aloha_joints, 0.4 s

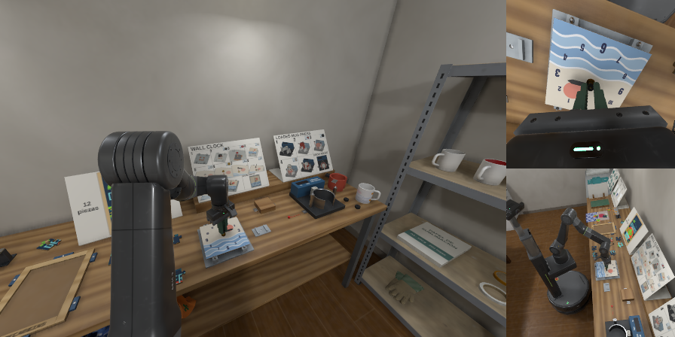R joints 47 38 83 0 59 136, 362 -417 62, 0 0 -100, 5 100 0, 11. Torso joints 360. Base. Camera -109 -71 633, 59 -68 -44, -76 -65 0
[0.816, 0.658, 1.443, 0.001, 1.036, 2.379, 0.10, 0.360, 0.000, 0.000, 0.000]

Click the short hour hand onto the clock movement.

[0.817, 0.663, 1.446, 0.001, 1.028, 2.379, 0.00, 0.360, 0.000, 0.000, 0.000]
